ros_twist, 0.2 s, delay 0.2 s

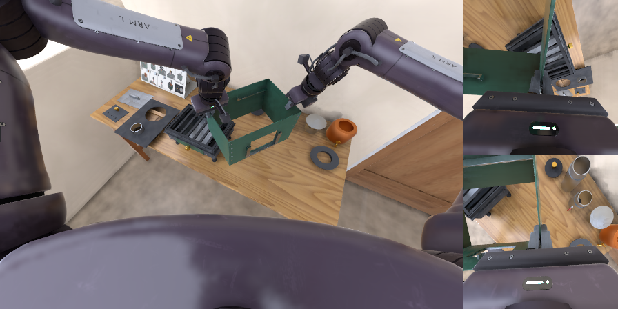R 605 -204 322, 33 18 -93, 50 -87 1, 3. L 551 107 320, 33 18 -93, -49 87 0, 3. Base. Camera 126 2 755, 50 2 -87, 4 -100 0

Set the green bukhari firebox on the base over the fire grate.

right_twist: {linear: {x: -0.032, y: 0.202, z: 0.003}, angular: {x: 0.01, y: -0.03, z: -0.16}}
right_gripper: {position: 0.000}
left_twist: {linear: {x: 0.017, y: 0.210, z: -0.001}, angular: {x: 0.01, y: 0.00, z: -0.16}}
left_gripper: {position: 0.000}
cmd_vel: {linear: {x: 0.000, y: 0.000}, angular: {z: 0.00}}
